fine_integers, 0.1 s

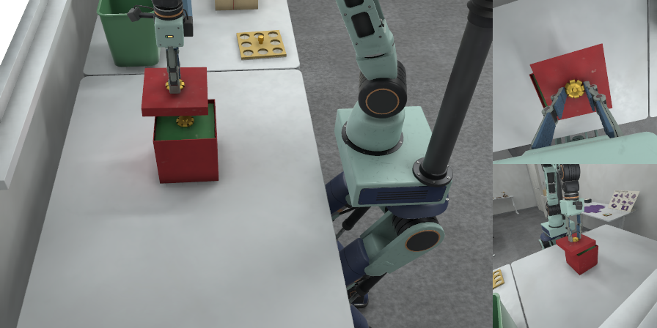R 508 -114 1039, 3 -3 -100, 2 -100 3, 44. Base. Camera 385 997 1857, -3 -70 -71, -100 5 0
50812,-11413,103919,31152,267,390,4361,0,0,0

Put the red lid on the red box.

49286,-7834,103519,31199,271,304,4137,2,4,0
